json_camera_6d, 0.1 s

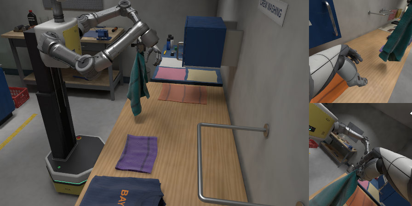R -85 -314 1438, -12 50 86, -21 -86 47, 0, tips 18 48 133, 30 61 136, 6 61 137, -11 53 131. L -30 -301 1772, -38 92 5, -80 -36 49, 60, tips 12 -13 134, 25 -89 135, 7 -89 135, -12 -89 131. Base. Camera 1749, 1 -86 -51
{"right": {"position": [-0.085, -0.314, 1.438], "rotation": [-0.971, 0.119, -0.206, -0.206, -0.857, 0.472], "gripper": 0.000, "thumb": [0.018, 0.048, 0.133], "index": [0.030, 0.061, 0.136], "middle": [0.006, 0.061, 0.137], "ring": [-0.011, 0.053, 0.131]}, "left": {"position": [-0.030, -0.301, 1.772], "rotation": [-0.466, -0.146, -0.872, -0.797, -0.358, 0.486], "gripper": 0.060, "thumb": [0.012, -0.013, 0.134], "index": [0.025, -0.089, 0.135], "middle": [0.007, -0.089, 0.135], "ring": [-0.012, -0.089, 0.131]}, "base": [0.000, 0.000, 0.000]}

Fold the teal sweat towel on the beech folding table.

{"right": {"position": [-0.091, -0.310, 1.436], "rotation": [-0.962, 0.128, -0.240, -0.230, -0.854, 0.466], "gripper": 0.000, "thumb": [0.021, 0.074, 0.119], "index": [0.022, 0.042, 0.127], "middle": [0.006, 0.049, 0.130], "ring": [-0.011, 0.054, 0.131]}, "left": {"position": [-0.030, -0.282, 1.730], "rotation": [-0.410, -0.209, -0.888, -0.782, -0.419, 0.461], "gripper": 0.060, "thumb": [0.012, -0.013, 0.134], "index": [0.025, -0.089, 0.135], "middle": [0.007, -0.089, 0.135], "ring": [-0.012, -0.089, 0.131]}, "base": [0.000, 0.000, 0.000]}
